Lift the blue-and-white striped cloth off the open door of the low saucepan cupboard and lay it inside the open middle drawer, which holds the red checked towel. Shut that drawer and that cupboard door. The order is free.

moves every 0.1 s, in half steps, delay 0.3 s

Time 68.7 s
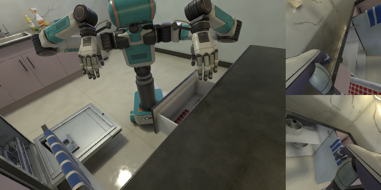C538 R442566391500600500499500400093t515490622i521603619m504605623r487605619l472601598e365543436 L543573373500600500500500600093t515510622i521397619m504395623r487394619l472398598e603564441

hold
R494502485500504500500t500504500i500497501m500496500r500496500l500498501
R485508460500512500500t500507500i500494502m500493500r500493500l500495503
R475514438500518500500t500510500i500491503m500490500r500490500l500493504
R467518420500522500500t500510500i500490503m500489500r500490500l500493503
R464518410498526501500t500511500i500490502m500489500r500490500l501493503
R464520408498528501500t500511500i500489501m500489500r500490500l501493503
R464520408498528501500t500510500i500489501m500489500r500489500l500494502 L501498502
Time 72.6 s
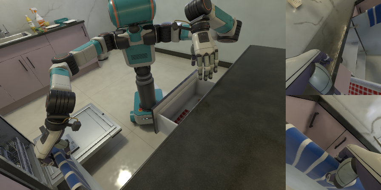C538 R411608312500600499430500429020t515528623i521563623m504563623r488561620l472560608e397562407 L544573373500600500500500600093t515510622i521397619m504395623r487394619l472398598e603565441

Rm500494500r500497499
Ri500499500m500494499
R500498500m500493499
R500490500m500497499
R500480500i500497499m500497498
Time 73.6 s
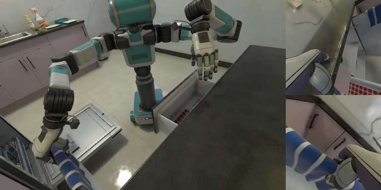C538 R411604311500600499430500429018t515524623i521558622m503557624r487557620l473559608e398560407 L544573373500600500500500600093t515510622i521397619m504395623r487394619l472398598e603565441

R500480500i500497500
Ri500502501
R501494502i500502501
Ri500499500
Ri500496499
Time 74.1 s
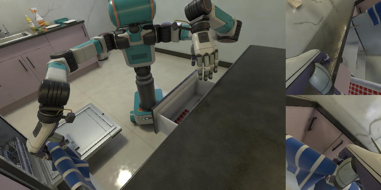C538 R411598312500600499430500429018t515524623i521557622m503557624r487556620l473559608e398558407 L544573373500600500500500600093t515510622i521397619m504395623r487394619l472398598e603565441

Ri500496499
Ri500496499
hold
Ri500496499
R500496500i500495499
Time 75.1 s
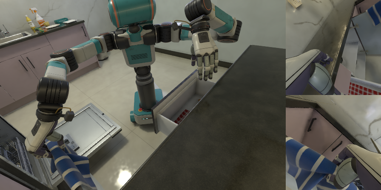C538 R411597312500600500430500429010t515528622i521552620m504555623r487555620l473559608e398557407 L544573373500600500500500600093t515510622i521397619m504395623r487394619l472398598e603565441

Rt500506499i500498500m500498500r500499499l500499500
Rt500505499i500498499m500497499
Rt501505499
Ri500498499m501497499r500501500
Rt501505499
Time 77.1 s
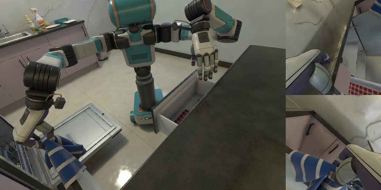C538 R411583312500600499430500429000t514536622i518550619m503550623r488555618l473556607e401550407 L544573373500600500500500600093t515510622i521397619m504395623r487394619l472398598e603565441

R553444553
R559464561r500501500
R559480561
R553488553
R541492541
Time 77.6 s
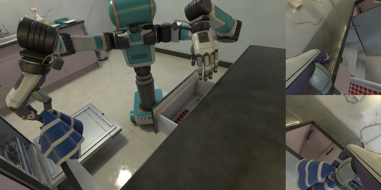C538 R420561321500600499430499429000t514536622i518550619m503550623r488556618l473556607e402539410 L544573373500600500500500600093t515510622i521397619m504395623r487394619l472398598e603565441

R522496522
hold
hold
hold
hold
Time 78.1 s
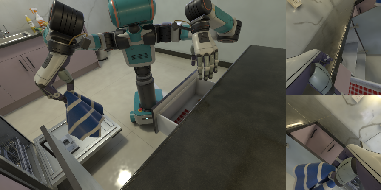C538 R432558333500600499430499429000t514536622i518550619m503550623r488556618l473556607e399537412 L544573373500600500500500600093t515510622i521397619m504395623r487394619l472398598e603565441

hold
hold
hold
hold
hold
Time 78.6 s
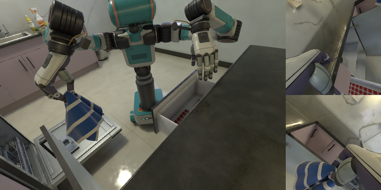C538 R432558333500600499430500429000t514536622i518550619m503550623r488556618l473556607e399537412 L544573373500600500500500600093t515510622i521397619m504395623r487394619l472398598e603565441

hold
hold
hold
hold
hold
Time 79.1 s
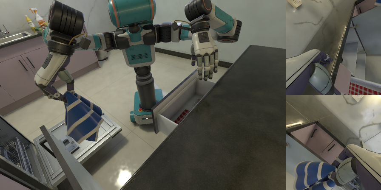C538 R432558333500600499430500429000t514536622i518550619m503550623r488556618l473556607e400537412 L544573373500600500500500600093t515510622i521397619m504395623r487394619l472398598e603565441

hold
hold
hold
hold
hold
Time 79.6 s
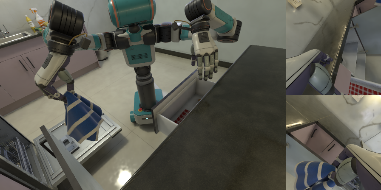C538 R432558333500600499430500429000t514536622i518550619m503550623r488556618l473556607e400537412 L544573373500600500500500600093t515510622i521397619m504395623r487394619l472398598e603565441

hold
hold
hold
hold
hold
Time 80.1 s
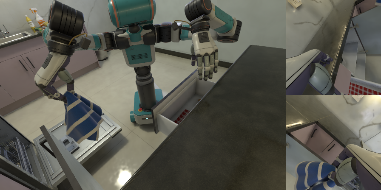C538 R432558333500600499430500429000t514536622i518550619m503550623r488556618l473556607e400537412 L544573373500600500500500600093t515510622i521397619m504395623r487394619l472398598e603565441

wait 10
R528508517502496499500 L510498510
R555518533503492496500e501494502 L523498521498500501500
R574524546503488496500e499480510 L534496532497502502500
R579526552504484495500e502480508 L542496538497502502500
R585528553505484493500 L547496543497500504500
R587530552505484493500 L549498543497500504500
R584530552506484494500 L549498543497502502500
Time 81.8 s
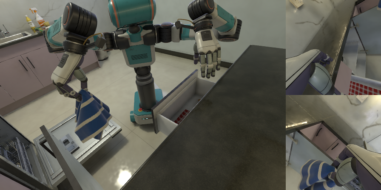C538 R442562339502600501434502425000t514536622i518550619m503550623r488557618l473556607e400535413 L548573377499600499501501600093t515510622i521397619m504395623r487394619l472398598e606565447

R585528553506484494500 L550496545497502502500
R587530552505484493500 L551494547497500504500
R586530551505484493500 L550496545497500504500
R584530552505486493500 L549496543497502502500
R585530553505486493500 L550496545497502502500
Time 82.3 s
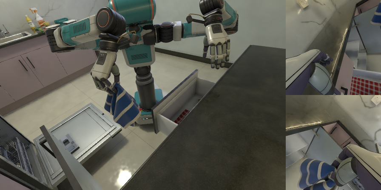C538 R466570354506600506447509416000t514536622i518550619m503550623r488557618l473556607e404536411 L562572389496600495502505600093t515510622i521397619m504395623r487394619l472398598e614564469

R587528552503484494500 L550498545497500504500
R587528552504484495500 L550496545497500504500
R584530552506484494500 L550496545497500502500e487500579
R584530552505484493500 L550496545497502502500
R587530552503484494500 L549496543497502504500
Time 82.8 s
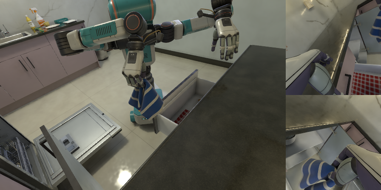C538 R490579369511599511460515409000t514536622i518550619m503549623r488557618l473556607e415539406 L575571402494600492502508600093t515510622i521397619m504395623r487394619l472398598e615560496

R587530552503484494500 L549498543497500504500
R584532552505484493500 L550498545497500502500
R581536551505484493500 L550496545497502502500
R579544547503486494500t504522490 L550496545497502502500
R575556543504486495500 L550498545497500504500
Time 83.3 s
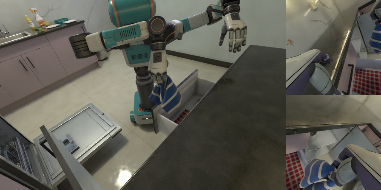C538 R515588384514597518476521405000t514536622i518550619m503549623r488557618l473556607e431543403 L589571414490599489503511599093t515510622i521397619m504395623r487394619l472398598e610560516

R564570537504486495500 L548496544497500504500e484520532
R554582532503488496500 L548496544e487522526
R541590525501488497500e534560499 L549496543498502501500
R531594519501490497500e525570500 L550496545497502502500
R521600513502492499500e517588502 L549498543497500502500
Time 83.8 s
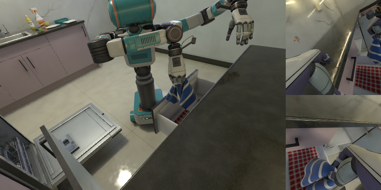C538 R536602396516596524490526404000t514536622i518550619m503549623r488557618l473556607e448551403 L603570426488598486503515599093t515510622i521397619m504395623r487394619l472398598e604564529

R517602509502492499500e512600505 L550498545497500504500
R516604507502494499500e510612513 L548496544497502504500
R516602507500494500500e508614523 L549496543497502502500
R515596510499494498500e509602529 L547496543497500502500
R513590511499496498500e509584529 L542498538
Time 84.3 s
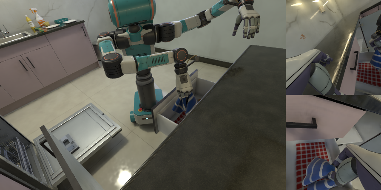C538 R544630401515595527500528404000t514536622i518550619m503549623r488557618l473556607e455573404 L617569439485597483504518598093t515510622i521397619m504395623r487394619l472398598e601569534

R511582512e511568528 L533498530498500501500
R512574514e511562533 L523498521
R511568512e513552532 L511498512
R511566512500500500500e513550532
R511566512e512552534 L500500500
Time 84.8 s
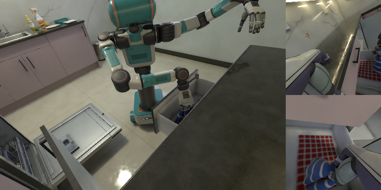C538 R548656404514595528504528404000t514536622i518550619m503549623r488557618l473556607e458599411 L629569449483596480504521598093t515510622i521397619m504395623r487394619l472398598e599571536

R511564512e514540533
R510558510e514526524
R508548510e512518518
R505526504
R501506502
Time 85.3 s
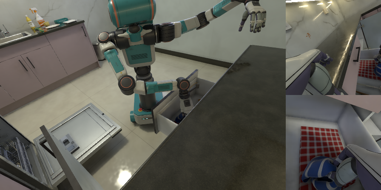C538 R552675407513595529504528404000t514536622i518550619m503549623r488557618l473556607e462613421 L631569451483596480504521598093t515510622i521397619m504395623r487394619l472398598e599571536

hold
hold
R500496500t504521491i502488495m501495498r500501501
R500492500t502507498i502499500m500509502r499512504l497511501
R500490500t501477503i502527504m499536504r500526505l496529499
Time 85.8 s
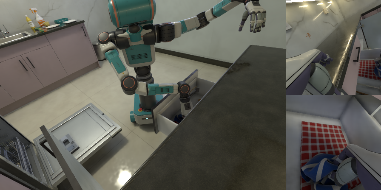C538 R553682409514595528504528404000t514536622i518550619m503549623r488557618l473556607e463615423 L631569451483596480504521598093t515510622i521397619m504395623r487394619l472398598e599571536

R500488500t501459502i502547502m500547502r500538502l499541492
R500476500t500456500i501548498m501542498r501530499l501532491
R498460501i501529495r500520497l502514494 L496500497
R494436497m501511497r500512497l501507496 L477504488503500498500
R485420490 L453508474509500495500
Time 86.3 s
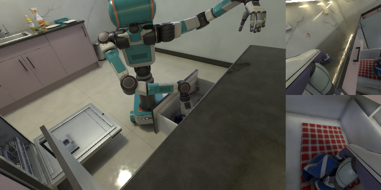C538 R553680408514595528504528404063t515508625i521584623m503589627r487589623l470590604e463614422 L631569451483596480504521598093t515510622i521397619m504395623r487394619l472398598e599571536

R467416482l500502499e465472469 L432514460512500493500
R449418471e451474466 L419518449511498491500
R442420466l500501500e445464462 L412518446513498490500
R441420464e442442457 L411518447513500490500
R438422463502502499500e441436460 L412520449513500490500
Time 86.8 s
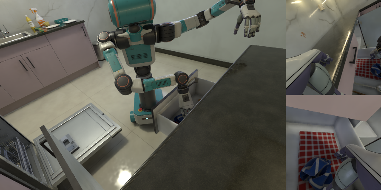C538 R548660405514595528504528404093t515490622i521604619m504605623r488605620l472601598e458608416 L620571444487598487505514599093t515510622i521397619m504395623r487394619l472398598e599569537

R434426464e437430464 L411520447514498492500
R428434465501502502500e430438473 L411520447514498492500
R420440464500502500500 L412520446513498490500
R414450465500502500500 L412520446513498490500
R410458466500504500500 L411520447514498492500
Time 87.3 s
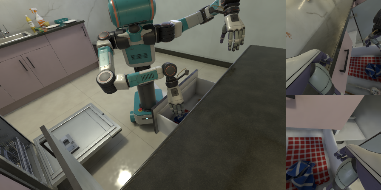C538 R530639395515595528503528404093t515490622i521604619m504605623r488606620l472602598e441593405 L595577429496600501504500600093t515510622i521397619m504395623r487394619l472398598e603561530

R408462467498504501500 L413520448514498492500
R407462465497502499500 L412520446514500492500
R408462467499502498500 L411520447513500490500
R408460467500504500500 L411520447513498490500
R408460467500504500500 L411520447516498491500e460550314
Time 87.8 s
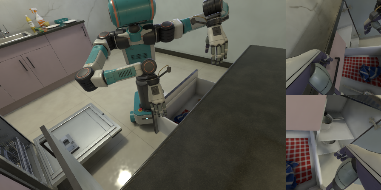C538 R505626385516595526500527404093t515490622i521604619m504605623r488606620l472602598e418584403 L571583414505599515502485599093t515510622i521397619m504395623r487394619l472398598e614557500

R407460465497504499500 L410520445516500491500e446528338
R407462465 L408518446513500490500e436500361
R408462467500502500500 L410522450513500490500e434478386
R408460467500504500500 L408526458513500490500e432464403
R406460468497504499500 L406528468511500491500e431456417
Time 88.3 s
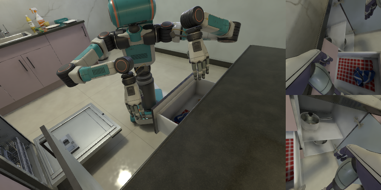C538 R479615375518595524497525403093t515490622i521604619m504605623r488606620l472602598e394577410 L546589399513595529499471596093t515510622i521397619m504395623r487394619l472398598e608569450

R408462467497504499500 L406534484510498492500e434456431
R408462467 L408540503509498495500e434456443
R408460467499504498500 L413544525507500496500e438456455
R409460468497504499500 L420546542503500498500e442470461
R409462468497504499500 L430548555e449494467
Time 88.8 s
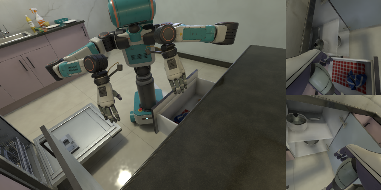C538 R454605366519595522494524403093t515490622i521604619m504605623r488606620l472602598e377572420 L521598391521589540495460592093t515510622i521397619m504395623r487394619l472398598e588559424

R408462467 L438548565501500502500e450508468
R407460465498504501500 L438546569e444494469
R407464465498504501500 L439546571e437494469
R406470463497504499500 L441546570500500500500e429512467
R407474460 L444548568e427526468
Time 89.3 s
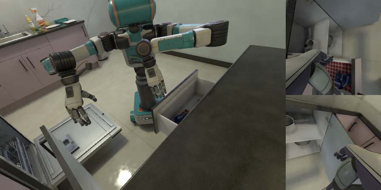C538 R428594356521596520492523403093t515490622i521604619m504605623r488606620l472602598e367568429 L500611405523588543494458590093t515510622i521397619m504395623r487394619l472398598e573554412

R407484456 L455554562e433530474
R409492452 L467560555
R415506451 L486562545
R425520455 L503564535
R450542473 L513564527
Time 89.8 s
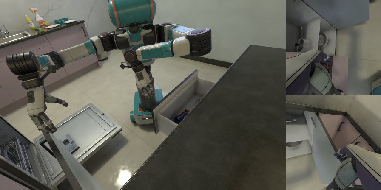C538 R401587344522596519490522403093t515490622i521604619m504605623r488606620l472602598e365565432 L486625423523588542494458590093t515510622i521397619m504395623r487394619l472398598e553557404

R476562486 L517562522
R491562496 L519560522
R500550500 L519558522
R501528502 L516552521e503532505
R501508502500502500500 L513542516e502524503
